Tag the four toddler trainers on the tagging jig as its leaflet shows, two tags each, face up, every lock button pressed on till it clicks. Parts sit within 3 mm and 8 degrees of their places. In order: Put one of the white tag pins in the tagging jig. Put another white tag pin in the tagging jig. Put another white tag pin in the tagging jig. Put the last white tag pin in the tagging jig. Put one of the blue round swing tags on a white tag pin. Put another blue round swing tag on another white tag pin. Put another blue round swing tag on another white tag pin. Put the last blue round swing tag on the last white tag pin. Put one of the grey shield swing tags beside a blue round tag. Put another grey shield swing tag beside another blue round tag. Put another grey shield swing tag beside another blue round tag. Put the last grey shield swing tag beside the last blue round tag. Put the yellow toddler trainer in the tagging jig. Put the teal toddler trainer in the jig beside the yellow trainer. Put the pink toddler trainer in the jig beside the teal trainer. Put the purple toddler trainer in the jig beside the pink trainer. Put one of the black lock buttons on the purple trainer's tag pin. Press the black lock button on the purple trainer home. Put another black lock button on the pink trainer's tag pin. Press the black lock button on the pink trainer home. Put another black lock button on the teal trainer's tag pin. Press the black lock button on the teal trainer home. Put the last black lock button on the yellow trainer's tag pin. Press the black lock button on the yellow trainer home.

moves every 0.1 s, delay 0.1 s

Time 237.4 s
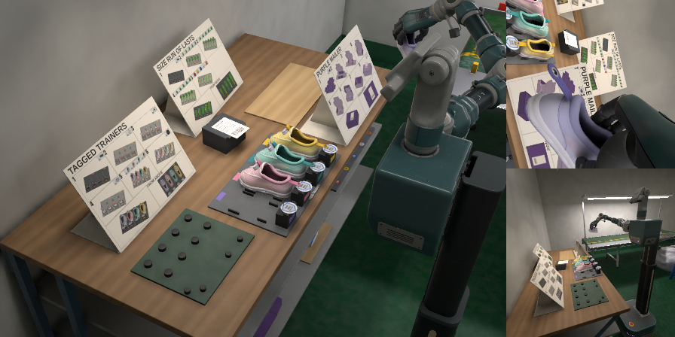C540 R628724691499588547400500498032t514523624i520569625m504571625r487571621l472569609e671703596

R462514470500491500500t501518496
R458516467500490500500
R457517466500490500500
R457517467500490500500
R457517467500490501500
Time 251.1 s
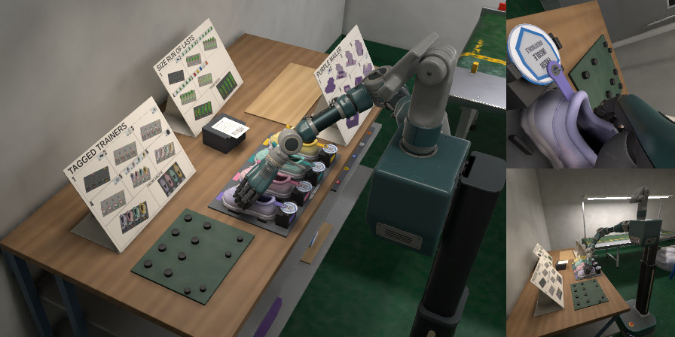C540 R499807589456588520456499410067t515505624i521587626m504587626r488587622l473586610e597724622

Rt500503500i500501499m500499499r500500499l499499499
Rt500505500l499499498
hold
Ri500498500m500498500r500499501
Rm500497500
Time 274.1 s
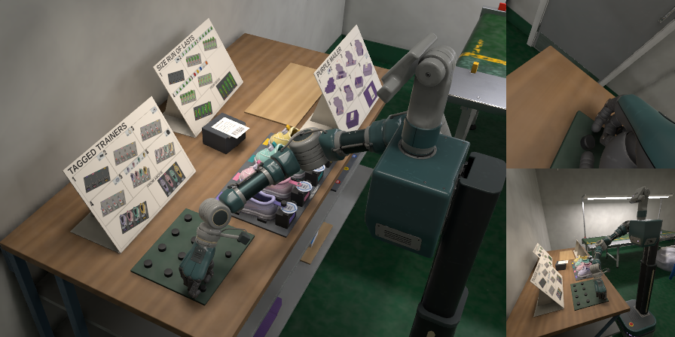C540 R466818508500600500453500412016t517525606i517569607m506543574r490540566l479539559e541746574

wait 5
R501500500
Ri499500501
hold
hold
Rt501504500i501495500
R501501499
Ri501495500
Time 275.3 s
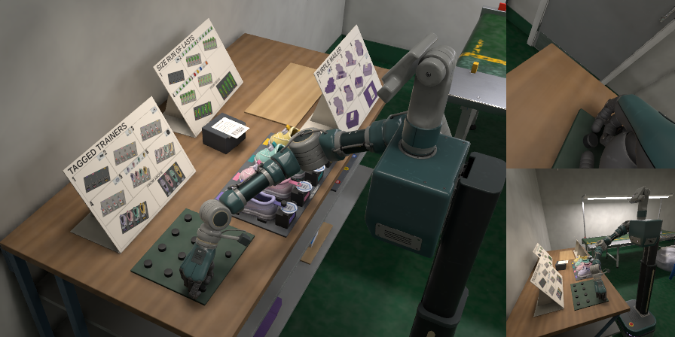C540 R466819508500600500453500412015t517526606i517568608m506543574r490540566l479539559e541746574

Rt500503500i500495500
Ri500495500
Rt500502500i500495500
Rt500498500i500499500
Rt500501499i500498499m500500499r500500499l500501499
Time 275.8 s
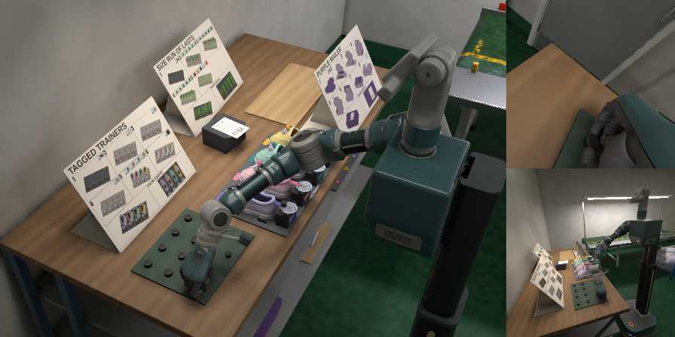C540 R466819508500600500453500412007t517530606i518561608m506543574r490540566l479539559e541746574

Rt500503498m500500497r500500497l501500497
Rt501504499i501497499
Ri501496499m500500497r500500497l501501497
Rm500500497r500500497l501500497
Rt500502499m500500497l500500498
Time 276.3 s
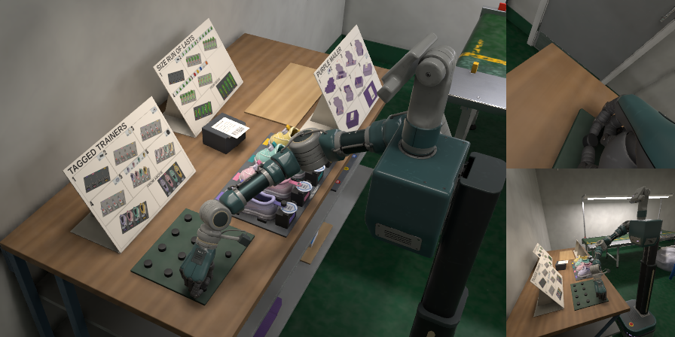C540 R466819508500600500453500412005t518531606i518560607m506543571r490540563l479539556e541746574

Rm500500497r500500497l500501498
Rm500500497
R501497499m500500497r500501498
R501492499m500501498l500501499
R500483499r500501499
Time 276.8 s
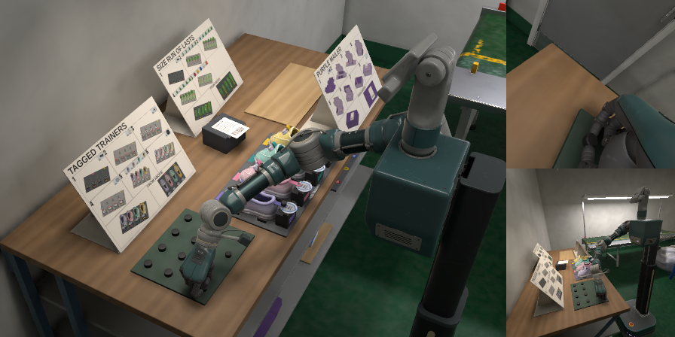C540 R467819508500600500453500412005t518532606i518560608m506543566r490540559l479540553e541746574

R500472499t499500500i500497499r500502499
R504463503m500500502r500501501l500500501
R510458511e504478525
R518462522t500501499l501499502e512479534
R526473533e522485539
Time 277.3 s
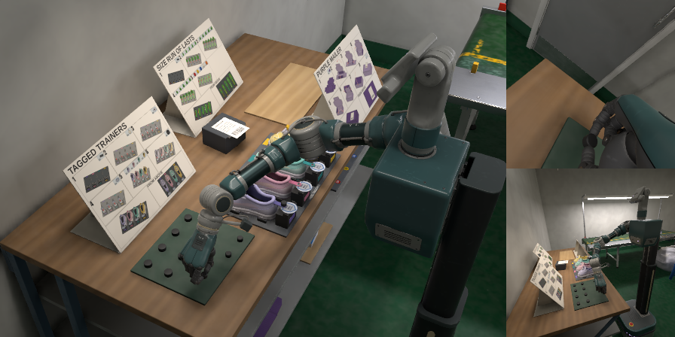C540 R468804510500600501453500412006t517531606i518560608m506544567r490542559l478541553e541738582

R533486540e531491541
R535493543m500500501e536494539
R535497542i501496498e537495535
R534499542t500502499m500500499r500500499l500500499e540496532
R534500542t500503499i501495498l500501499e542496529
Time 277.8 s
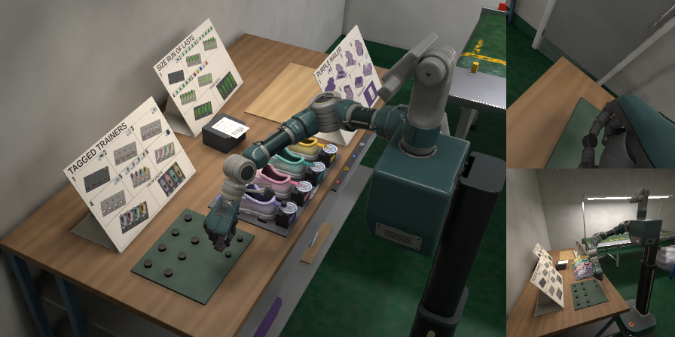C540 R484796531499600500453500412006t518532606i518560608m506544568r490542560l479540555e557733603

R534500542m500500498r500501498l500501498e543495526
R534500542e543494523
R534500542t500502499i500496498e544494520
R535500542m500500501r500499501l500499501e545493517
R534500543t500501499e545492514
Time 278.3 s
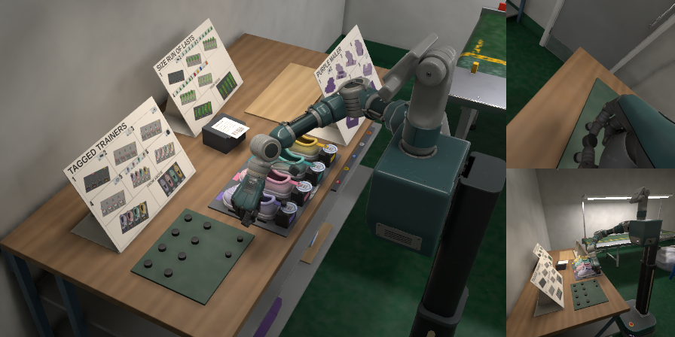C540 R501796554499600500453500412005t518532607i518560608m506544566r490542558l479541552e580730616

R534500543m500500502r500499502l500499502e544491511
R534500542e542491508
R534500542e541490506
R534501542e540489504
R535501543
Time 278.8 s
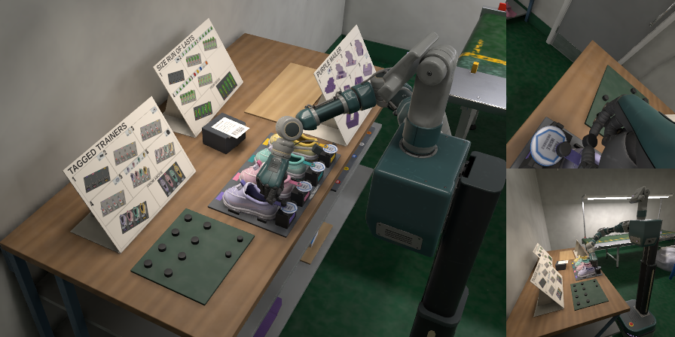C540 R519796578499600500453499412005t518532606i518560608m506544567r490541560l478540554e603725622

R534502543
R531504538
R524507530
R516507518501499499500
R507504508
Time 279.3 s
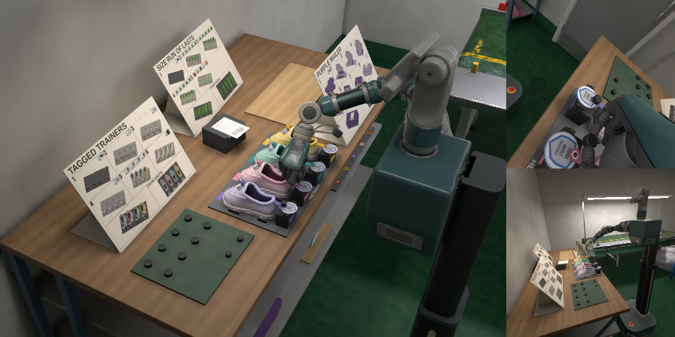C540 R535798599499600499453499412005t518532606i518560608m506544567r490541560l478540555e620720622

hold
hold
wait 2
R500499498
hold
hold
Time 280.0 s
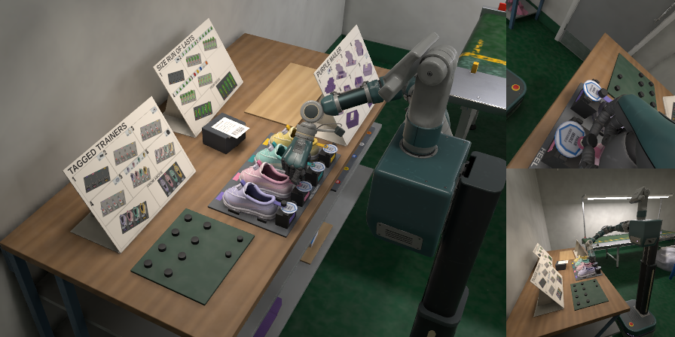C540 R537799601500600500454500411005t518532606i518560608m506544567r490541560l478540555e621720622

R500499498
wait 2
R499503499
R499507499
R499509498
R500508498
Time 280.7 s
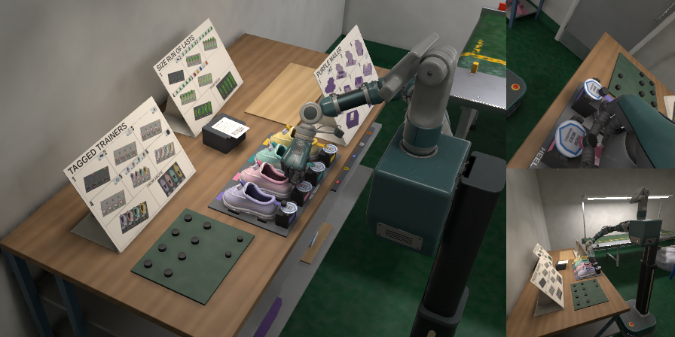C540 R536801601500600500454500411005t518532606i518560608m506544567r490541560l478540555e620721622

hold
R501501499
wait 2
Ri500498499
Rt500499500i500499500
Ri500501500
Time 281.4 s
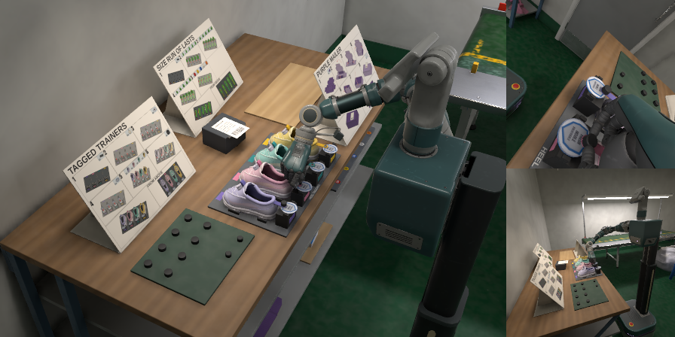C540 R536803601500600500454500411005t518532606i518560608m506544567r490541560l478540555e619722622

Rt500498500i500502500
Rt500498500i500502500
Rt500497500i500503500
Rt500498500m500500501r500500501
Rt500500499m500500503r500500502l500500502
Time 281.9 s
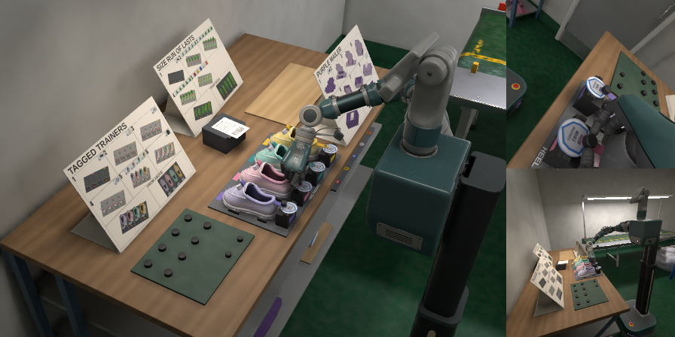C540 R536803601500600500454500411010t518529607i518563608m506544568r490541560l478540555e619722622

R500496499t500501500m500499505r500499504l500499504
R500489499r500499504
R500487499m500500503l501499502
Rm500500502r500500502l501500501
hold
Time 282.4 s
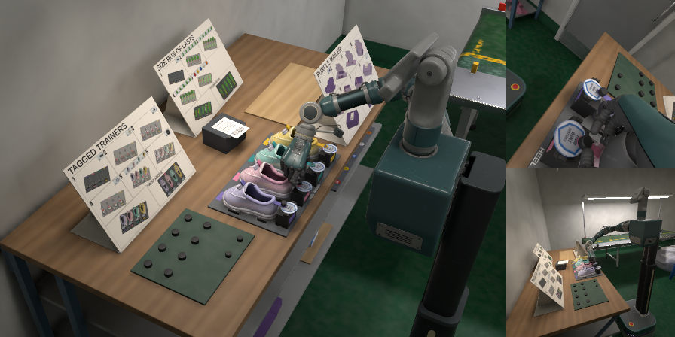C540 R536799601500600500453500412010t518529607i518565608m506543573r490540565l478539558e620721622

Rm500500501l500500501
hold
R501499498t500505500i500494500
hold
Ri501494500
Rt500502500i501494500
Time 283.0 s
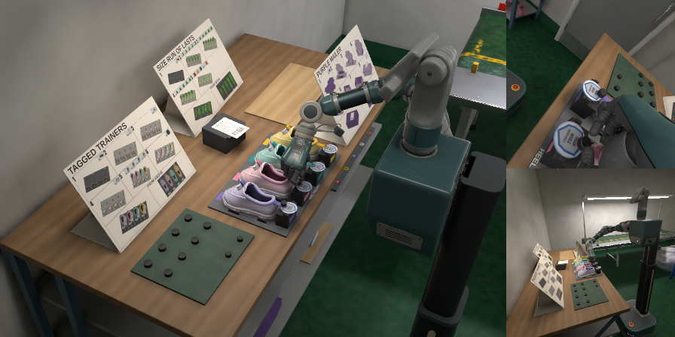C540 R536799601500600500454500411005t518532607i518561609m506543574r490540566l479539559e620721622

Ri501494500
Rt500502500i501494500
Rt500503500i501495499
Rt500503500i500497499
Rt500504499
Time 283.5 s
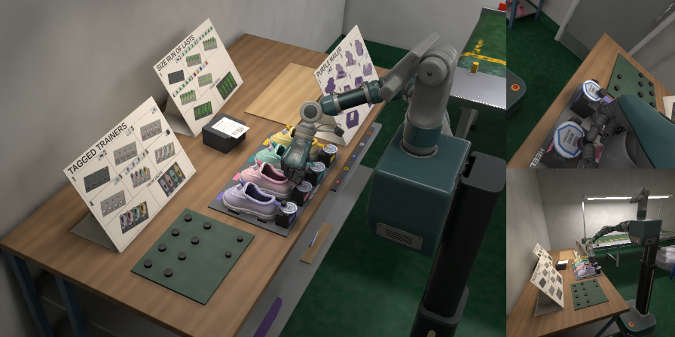C540 R536799601500600500453500411000t518535607i520552608m506543574r490540566l479539559e620721622

Rt500504500
R500500498t500504500
R500501498t500505500
R500504498t500501499i500498499
R500506499t500502498i500497498m500500498r500500498l500501498
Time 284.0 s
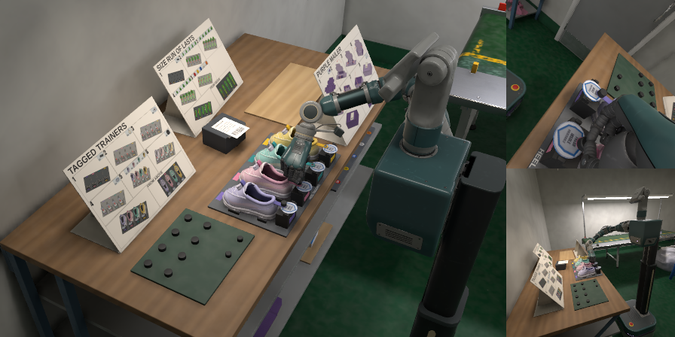C540 R536799601500600500454500411000t518540607i519552608m506543574r490540566l479539559e620721622

R500508499i501496498m500500497r500500497l501500497
R501510499t502514492i503487492m500500497
R502512499t504524482i505478482m500500497r500500497l500500498
R503515500t506530475i507474475m500500497r500500497l500500498
R503516500i507474476m500500497l500501498
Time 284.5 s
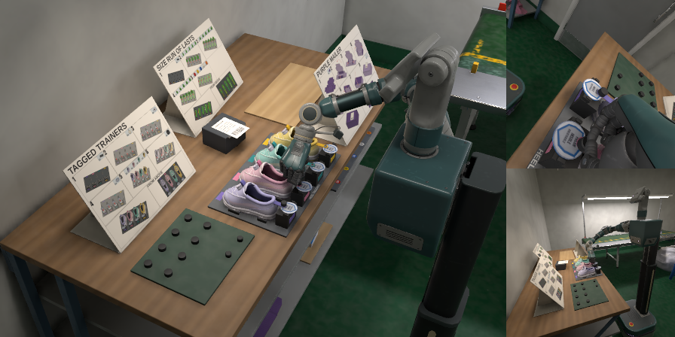C540 R536801600499600500453500412000t517540605i520551606m506543571r491540563l479539556e619722622

R503516500500500499500t506529476m500500497r499500497l501501498
Rt506528477m500500497l501501498
Ri507472477m500500497r500501497l500501498
Rm500500497l500500498
Rr500501498l500501498
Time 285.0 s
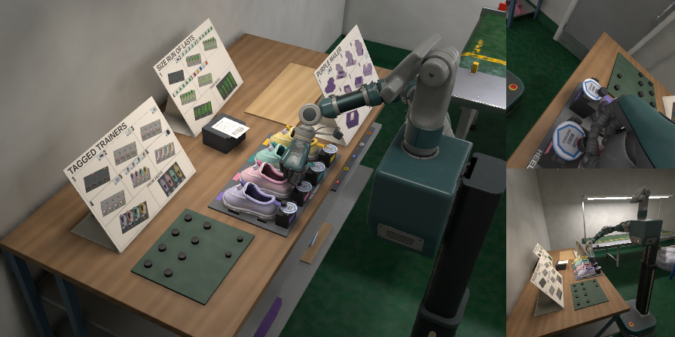C540 R535801600499600500453499412000t517543604i519553605m506544566r490540559l479540553e619722622

Rm500501498
R504512501r499501499l500501499
R504507501m500501499
R504503500r500501499e500495501
R503499500r500501499e501494501
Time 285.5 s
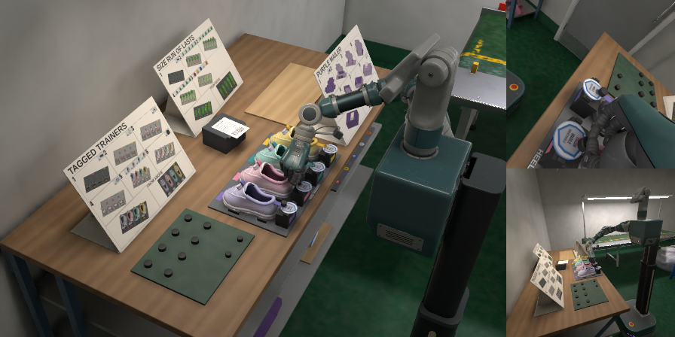C540 R536801600499600500453500412000t517544604i519553606m507545563r490542556l478542551e619722622

R502495500i507471476e503496500
R502492499t506526475i507471475
R501492498r500501500
hold
R500498498
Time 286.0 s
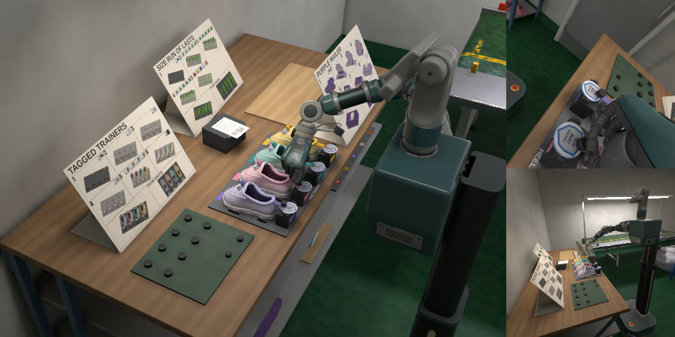C540 R536798601500600500453500412000t517544605i519553607m507545563r490543556l478542551e620720622

hold
hold
R497496495t505520482i506477481m500500501r500499501l500500501
R491491489t502503494i501495495m500499506r500497503l500499503
R481491477t500485501i498513500m500498508r500498508l501498507
R472496466t500481501i498518502m500499506r500499505l500498504
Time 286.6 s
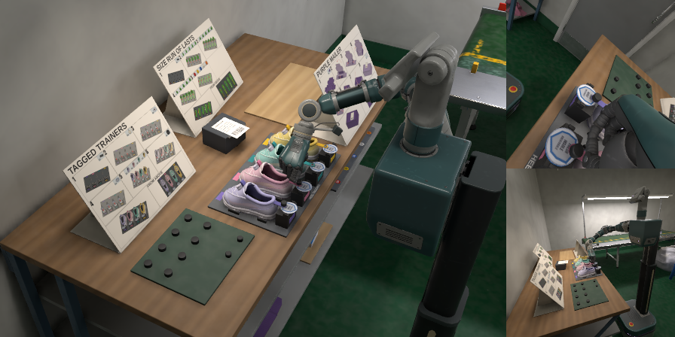C540 R534796598500600500453500412000t517543604i519553606m507544566r490541558l478541553e619720623

R466499460r500500503
R464499458m500501504r500500502l500500502e462511499
R464499457i500501500e461509498
R464499457r500500502e458510495
R464499458r500500502l501500501e458509493
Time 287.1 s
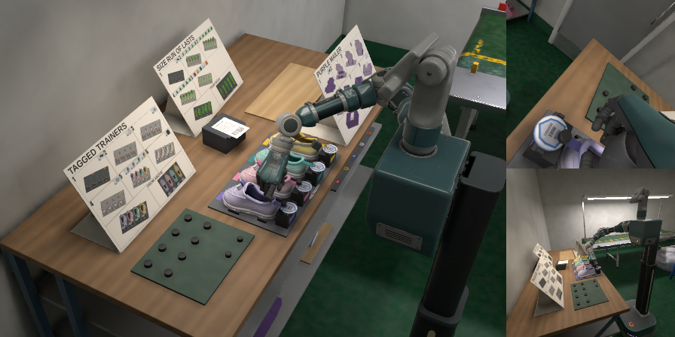C540 R516795577500600500454500411017t517525606i517570608m507544574r490541564l478539558e602725622

R465500458l501500501e458509490
R465500458t500501500i500499499e457509487
R464501458e456508484
R464504458i500499500e457509481
R465509459e458512477
